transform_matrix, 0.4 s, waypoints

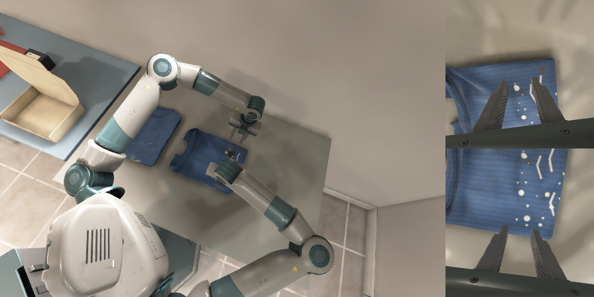R 461 19 134, 11 16 -98, 50 -86 -9, 40. L 651 127 133, -5 7 -100, 50 -86 -9, 41. Base. Camera 250 -127 983, 33 27 -90, 78 -62 10
right matrix: 0.857 0.504 0.106 0.461 0.485 -0.859 0.165 0.019 0.174 -0.090 -0.981 0.134; gripper: 0.040
left matrix: 0.865 0.499 -0.049 0.651 0.501 -0.862 0.075 0.127 -0.005 -0.089 -0.996 0.133; gripper: 0.041
base: 0.000 0.000 0.000

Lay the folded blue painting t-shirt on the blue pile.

right matrix: 0.866 0.498 0.053 0.499 0.468 -0.842 0.267 -0.049 0.177 -0.206 -0.962 0.062
left matrix: 0.864 0.493 -0.101 0.689 0.503 -0.846 0.178 0.058 0.002 -0.205 -0.979 0.062
